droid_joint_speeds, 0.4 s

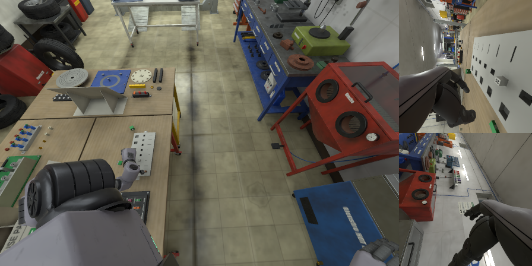R joints -11 52 135 154 46 -163, 508 -376 1270, 72 -62 -30, 67 53 52, 96, tips 15 -12 123, 26 105 124, 5 106 125, -16 106 122, -40 102 103. L joints -52 26 88 -51 -66 84, 15 586 920, -46 60 -66, -71 -69 -13, 24, tips 15 -20 124, 23 -73 125, 5 -43 74, -11 -40 66, -27 -37 60. Torso joints 667. Base. Camera 201 51 1763, 31 38 -87, 78 -63 0

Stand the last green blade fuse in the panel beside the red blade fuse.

[0.00, 0.00, 0.00, 0.00, 0.00, 0.00, 0.00, 0.000, 0.000, 0.000, 0.000, 0.000, 0.000, 0.000, 0.000, 0.000, 0.000, 0.000, 0.000, 0.000, 0.000, 0.000, -0.01, -0.12, -0.45, -0.28, -0.06, 0.34, 0.75, 0.000, 0.000, 0.000, 0.000, 0.000, 0.000, 0.000, 0.000, 0.000, 0.000, 0.000, 0.000, 0.000, 0.000, 0.000, 0.000, 0.000, 0.000, 0.000]
